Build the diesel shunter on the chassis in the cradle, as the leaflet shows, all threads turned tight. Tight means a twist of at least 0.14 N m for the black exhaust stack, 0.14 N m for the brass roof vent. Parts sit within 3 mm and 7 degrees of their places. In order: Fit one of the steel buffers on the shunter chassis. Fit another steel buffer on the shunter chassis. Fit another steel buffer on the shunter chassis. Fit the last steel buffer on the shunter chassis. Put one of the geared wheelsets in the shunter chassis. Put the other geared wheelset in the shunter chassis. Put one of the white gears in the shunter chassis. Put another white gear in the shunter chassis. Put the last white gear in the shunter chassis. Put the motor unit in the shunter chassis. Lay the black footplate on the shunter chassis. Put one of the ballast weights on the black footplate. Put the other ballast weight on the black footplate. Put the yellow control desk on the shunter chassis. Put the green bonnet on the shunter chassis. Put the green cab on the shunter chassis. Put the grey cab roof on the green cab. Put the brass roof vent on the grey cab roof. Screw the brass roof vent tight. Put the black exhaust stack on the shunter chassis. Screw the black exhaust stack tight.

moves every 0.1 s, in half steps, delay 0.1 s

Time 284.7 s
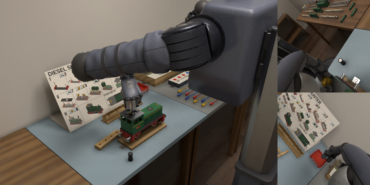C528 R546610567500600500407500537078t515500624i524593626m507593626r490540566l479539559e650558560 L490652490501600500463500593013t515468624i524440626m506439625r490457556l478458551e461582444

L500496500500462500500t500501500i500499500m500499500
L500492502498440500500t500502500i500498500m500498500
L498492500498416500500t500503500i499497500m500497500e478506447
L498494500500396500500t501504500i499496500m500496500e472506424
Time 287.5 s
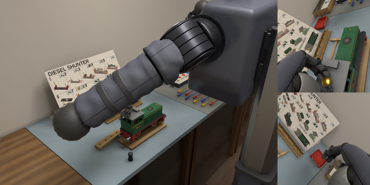C528 R546610567500600500407500537078t515500624i524593626m507593626r490540566l479539559e650558560 L490652489500600501491501400014t516468624i523438625m506440625r490460562l479460555e458593391

L498496504502568500500r500500497l500500498
L500494504504568500500
L504494502504570498500t499489497r500499497l500500498
L504494502502574498500
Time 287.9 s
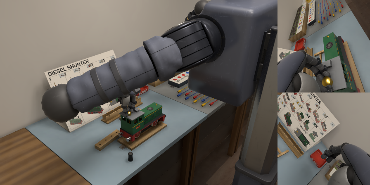C528 R546610567500600500407500537078t515500624i524593626m507593626r490540566l479539559e650558560 L490652489501600502442502418014t516468624i523438625m506440625r490460559l479460553e452584397

L504494502500578498500
L506494501500580498500t498488497r499499499l500499499
L504494500500588500500
L502494500500598502500
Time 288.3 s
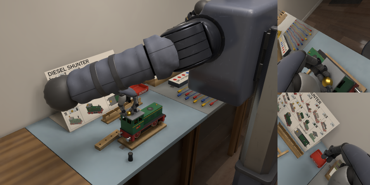C528 R546610567500600500407500537078t515500624i524593626m507593626r490540566l479539559e650558560 L490652490502600502406502467014t516468624i523438625m506440625r490459557l479459552e452584409

L502496500500604502500m500504498r500499499l500499499
L500496502498604502500e516492603
L500496502498604502500
L500498500498606502500
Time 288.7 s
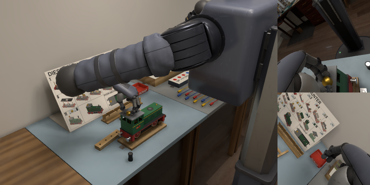C528 R546610567500600500407500537078t515500624i524593626m507593626r490540566l479539559e650558560 L490652490502600500410501543014t515467624i524437625m506439625r490458556l478458551e455584430

L500498500498606502500e527482584
L500498500498604502500
L500498500500604502500
L500498498500600502500e521478549
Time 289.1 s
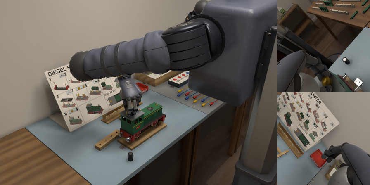C528 R547610567500600500407500537078t515500624i524593626m507593626r490540566l479539559e650558560 L490652490501600499468501595014t515467624i524437625m506439625r490458556l478458551e461581446

L500500498502584500500
L500500498502562500500
L500500498502534500500
hold
